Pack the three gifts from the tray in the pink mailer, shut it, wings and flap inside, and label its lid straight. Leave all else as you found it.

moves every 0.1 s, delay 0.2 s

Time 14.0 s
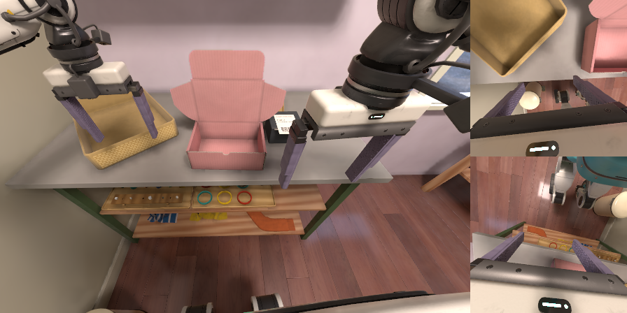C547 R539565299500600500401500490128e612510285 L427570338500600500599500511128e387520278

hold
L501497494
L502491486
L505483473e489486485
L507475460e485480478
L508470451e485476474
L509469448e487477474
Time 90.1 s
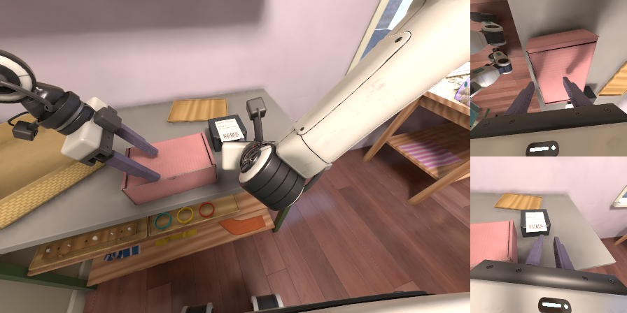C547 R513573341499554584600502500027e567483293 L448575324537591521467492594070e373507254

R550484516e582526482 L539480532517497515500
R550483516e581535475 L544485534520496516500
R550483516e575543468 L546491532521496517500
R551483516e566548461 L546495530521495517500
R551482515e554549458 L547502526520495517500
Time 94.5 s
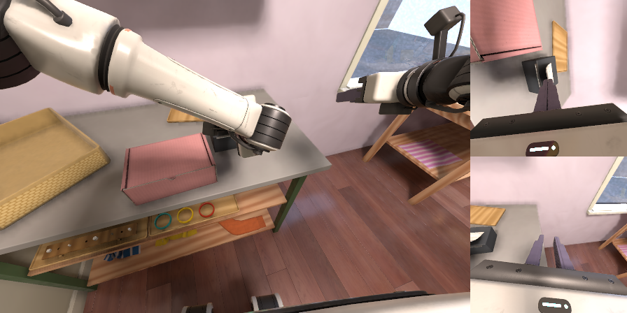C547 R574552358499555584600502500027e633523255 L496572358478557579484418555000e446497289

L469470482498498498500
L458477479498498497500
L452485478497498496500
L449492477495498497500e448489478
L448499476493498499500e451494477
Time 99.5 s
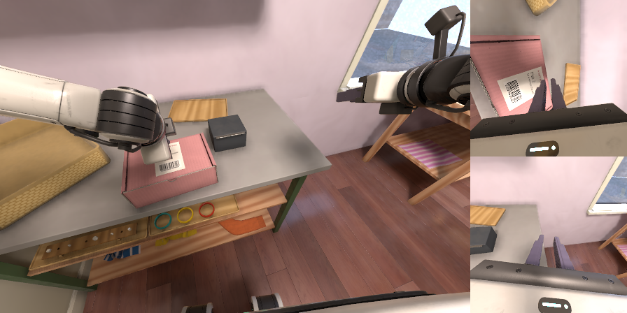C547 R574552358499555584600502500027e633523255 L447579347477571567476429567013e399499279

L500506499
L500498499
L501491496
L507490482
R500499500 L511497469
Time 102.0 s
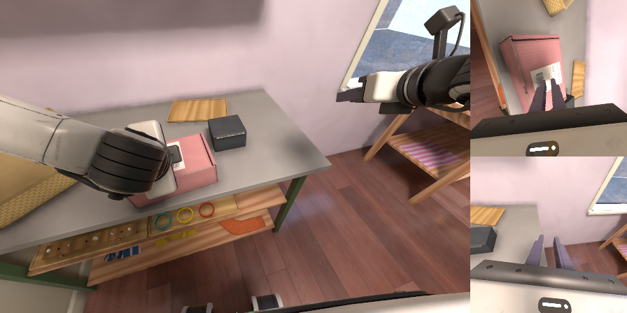C547 R574552359499555584600502500027e633523255 L453579329477571567477429567013e404495279

R500500500500500500534 L500494498500500500540
L501487495500500500540
L503477492500500500540
L504469489500500500540
L504465488500500500530
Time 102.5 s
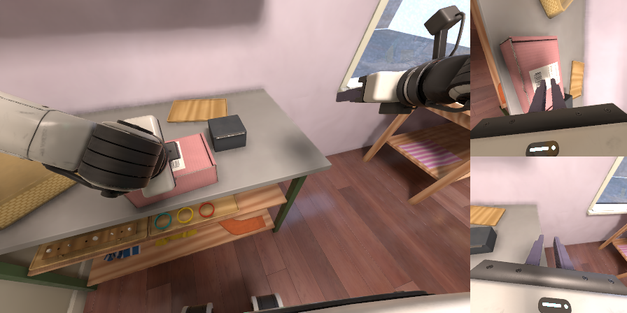C547 R574552359499555584600502500027e633523255 L454574327477571567476429566030e403492276

L504466488e498481482
L503473491
L502483495
L501492498
hold
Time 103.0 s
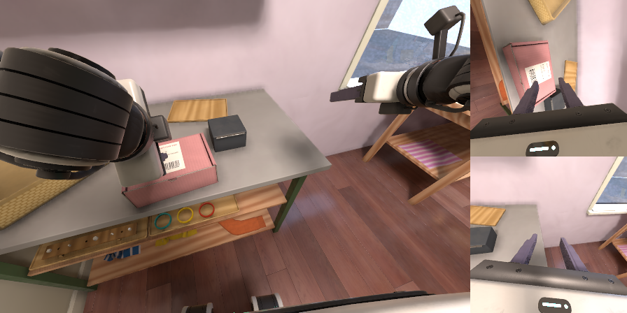C547 R574552359499555584600502500061e632523255 L455558322477571567476429567060e401484269

hold
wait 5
R501500500
hold
hold
hold
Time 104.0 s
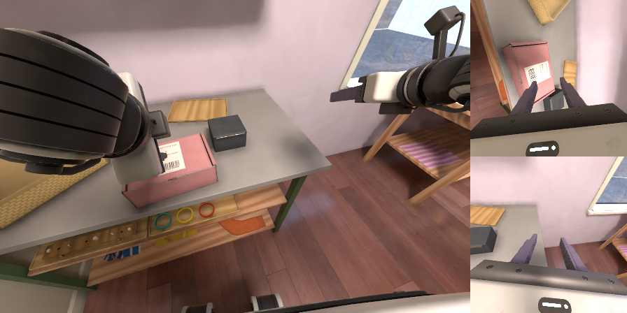C547 R574552359499555584600502500061e633523255 L456558322477571567476429566060e401484268

hold
hold
hold
hold
hold
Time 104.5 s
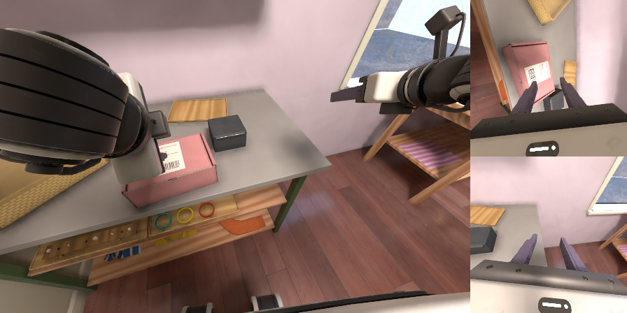C547 R574552359499555584600502500061e633523255 L456558322477571567476429567060e401484268

hold
hold
hold
hold
hold
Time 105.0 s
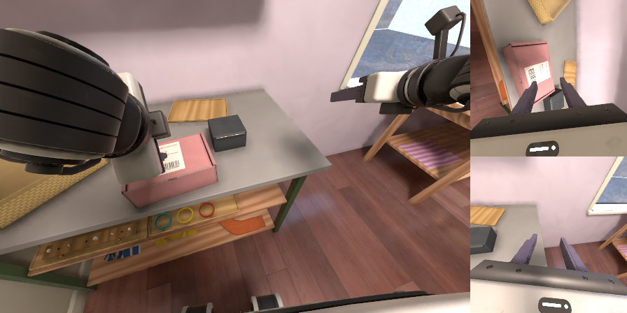C547 R574552359499555584600502500061e633523255 L456558322477571567476429567060e401484268

done
